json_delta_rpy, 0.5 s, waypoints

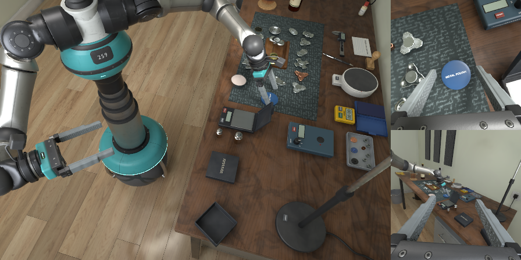R 399 -101 308, 1 100 -7, 100 0 6, 80. L 344 533 39, 42 28 -86, 55 -84 0, 80. Camera 796 -74 866, -46 27 -84, 50 87 0

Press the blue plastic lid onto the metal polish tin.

{"right": {"position": {"x": 0.0, "y": -0.1, "z": 0.0}}, "left": {"position": {"x": 0.8, "y": 1.3, "z": -19.8}, "rotation": {"roll": 0.0, "pitch": -0.1, "yaw": 0.0}}}
